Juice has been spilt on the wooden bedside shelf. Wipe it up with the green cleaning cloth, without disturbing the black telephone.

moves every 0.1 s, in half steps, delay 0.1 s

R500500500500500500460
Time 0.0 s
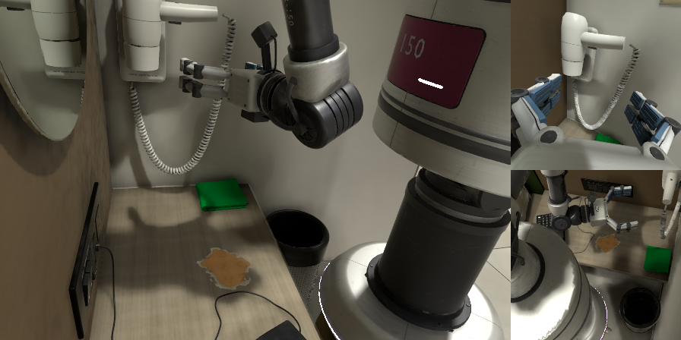C529 R490542408440507580580508559120e507458350

R503508503497500497460
R508524507492498491460
R515542513485496487460
R522558518479496480500
R525568521477496476500
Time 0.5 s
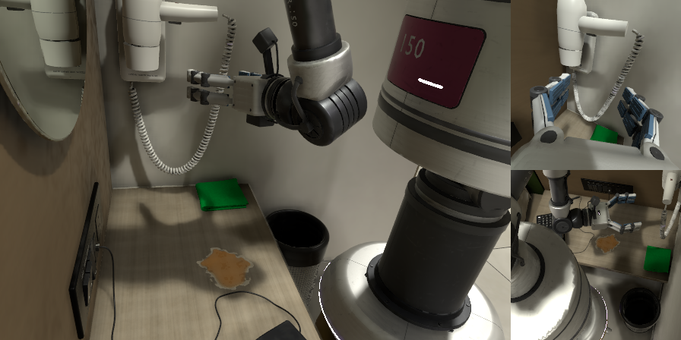C529 R491547409440515578580507560098e506459352

R525574521474496475500
R527574523474494473500
R527574523474494473500
R523578524472494475500
R520582524472496475500
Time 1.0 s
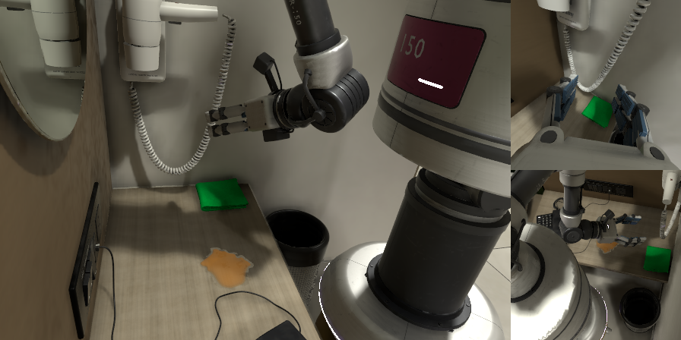C529 R499568415444548568578503563074e504461368

R512590528474496475500
R504598530477494476500
R495598532479496480500
R486596532482496483500
R483576526487496488500
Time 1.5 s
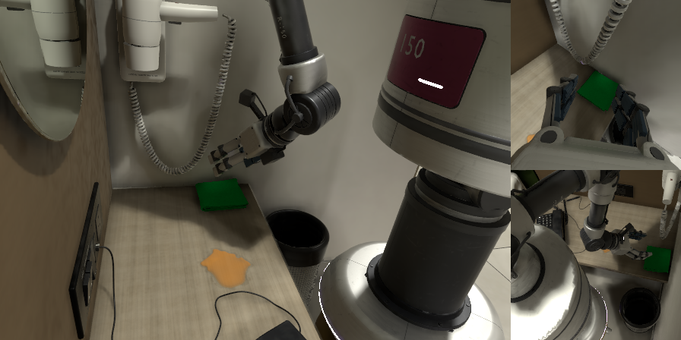C529 R500593423454571553576500565074e506467392

R486556519492498491500
R490532510
R495516505498500498500
hold
R500500500
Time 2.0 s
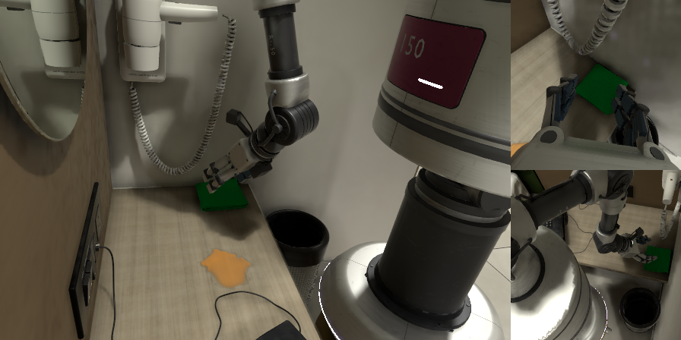C529 R497604427457576549575500566074e510474400

hold
hold
R498502502
R495506515
R492512528
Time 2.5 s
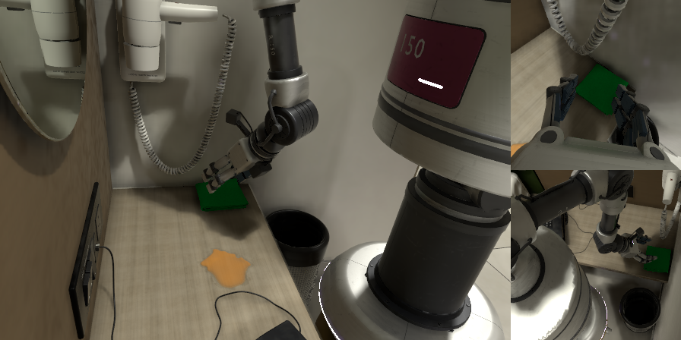C529 R497604428457576549575500566074e511474400

R488518541500502500500
R486522548
R487530546500502500500
R490538537
R496542519
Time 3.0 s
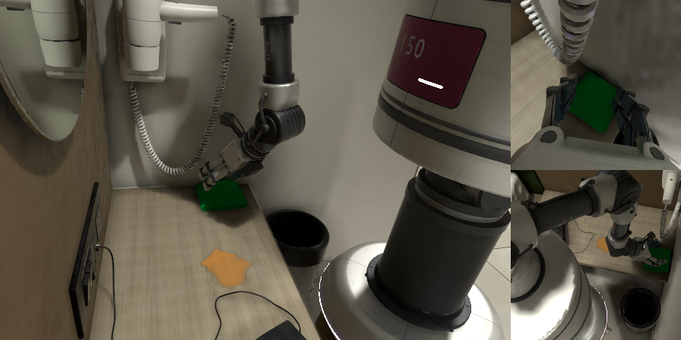C529 R494611439458576549576500565074e515479409

R497536507
R500530500
R500522498
R502512498
R502506498
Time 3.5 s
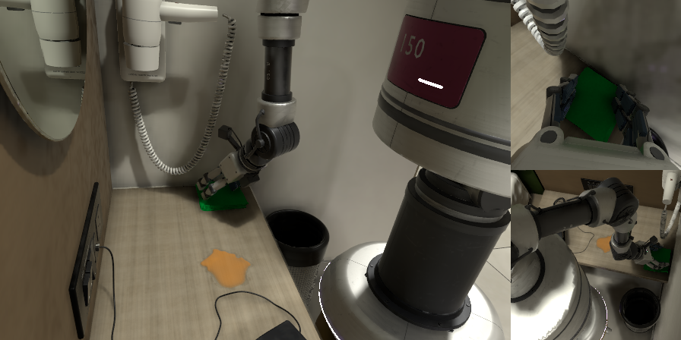C529 R493618440458576550576500565074e520487409

hold
hold
R503504497500500500490
R503502497500500500490
R503502495500500498490
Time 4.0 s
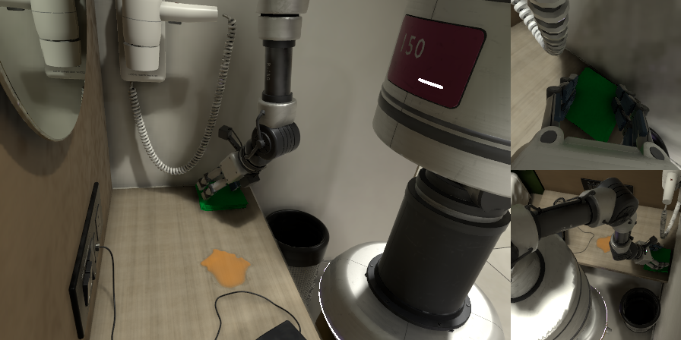C529 R493618440457576550576500565074e520488409

R503502497498500498490
R503502497498500498490
R503502497500500500490
R502504498500500500490
R502504500500500500490
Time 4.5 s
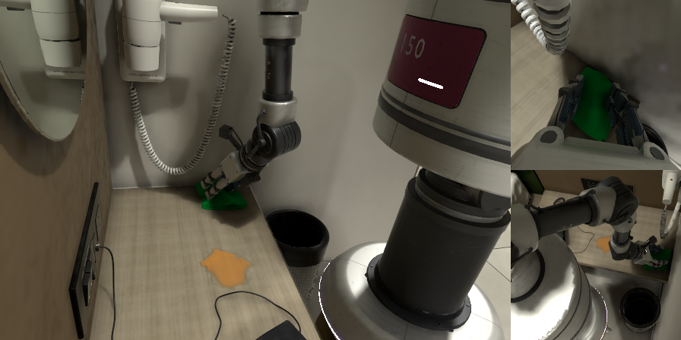C529 R493618440458576550576500565051e519487409

R502502500500500498490
R502504498500500498490
R502504498498500500490
R502504500498500500490
R502504500500500500490
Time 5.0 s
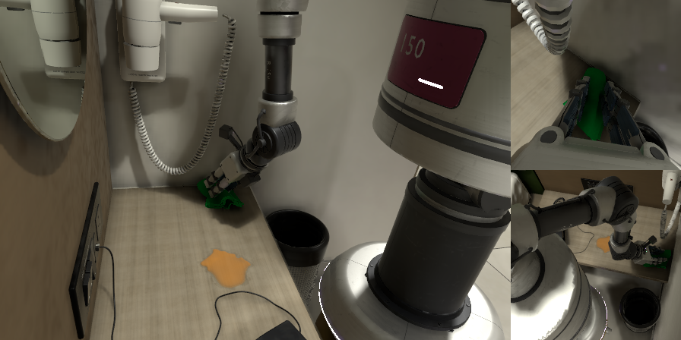C529 R494618440457576549576500565028e519487408

R502504500500500500490
R502504500500500498490
R502504500500500498491
R500504498500500500492
R502502498500500500493
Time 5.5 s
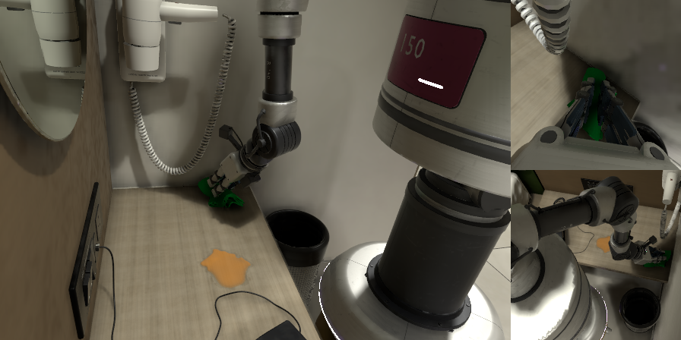C529 R494618440458576550576500565013e519487409

R502502500500500500494
R502504500498500500494
R502500498498500498495
R503486485
R503472469500498500500
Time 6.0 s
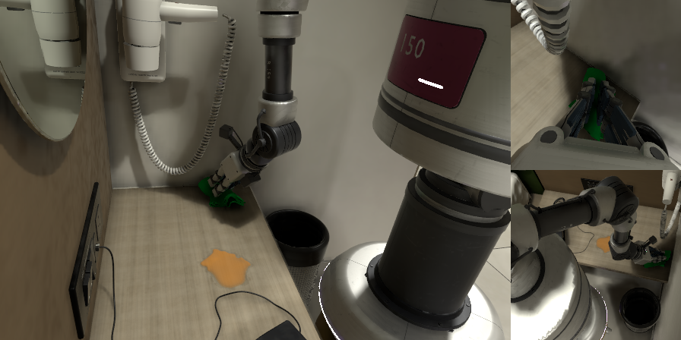C529 R494617439458576549576500565011e519487409

R506464443500492500500
R507468421500486498500
R510480402500480498500
R510492394498474498500
R513500389498472498500
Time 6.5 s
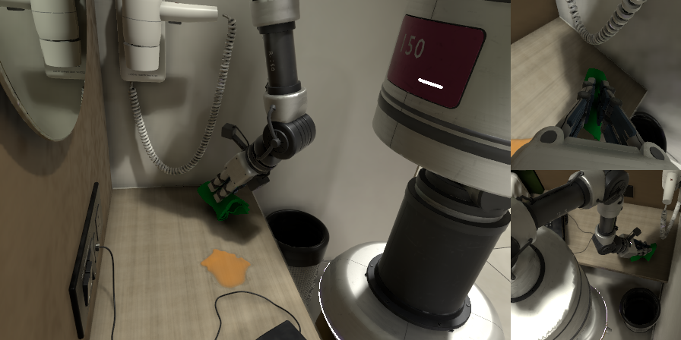C529 R495611423455577545570499571011e512480398

R513502391498474498500
R513502391498474498500
R512504393498474498500
R510516406498478498500
R508530423498484498500
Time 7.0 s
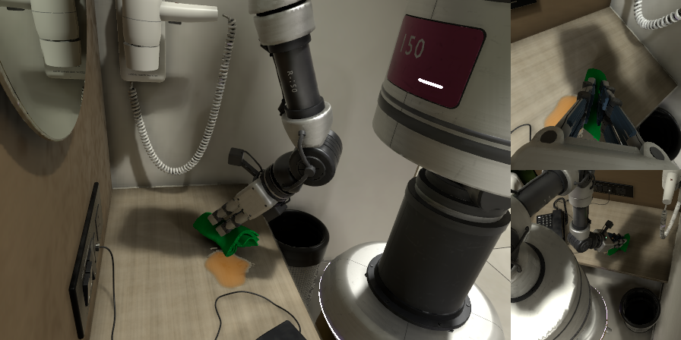C529 R499611392447578532551499586011e510482372

R505536446498490498500
R505532464
R502520483
hold
hold
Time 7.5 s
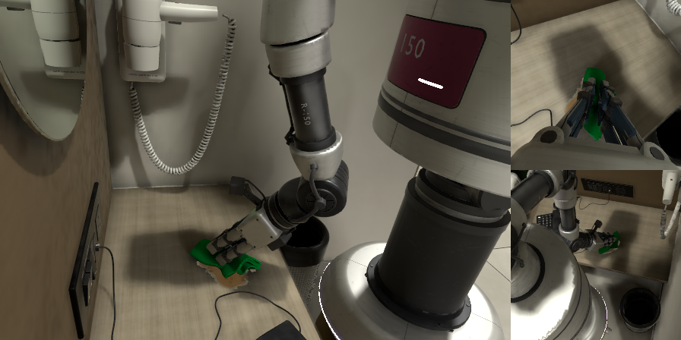C529 R500618381445579529546500589011e515488358

hold
R491504486
R483504471
R491502459
R509502455
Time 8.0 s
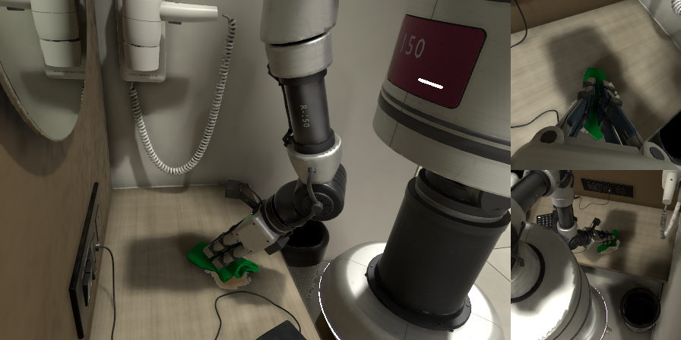C529 R499618378446579529546499589011e515487355

R529504465
R543504482
R544504507
R537502529
R518502545
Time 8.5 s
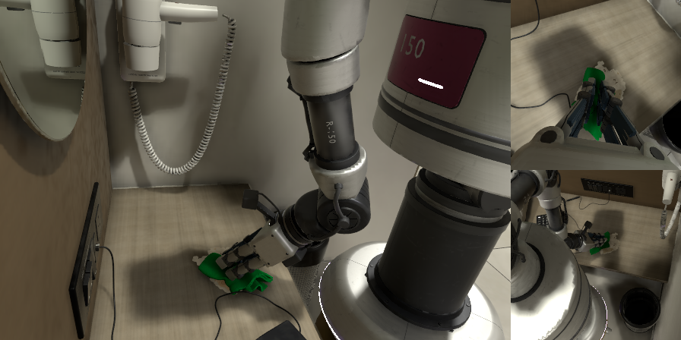C529 R506618372445579528546500589010e519489345

R499502551
R480502547
R466502540
R455502528
R448502515
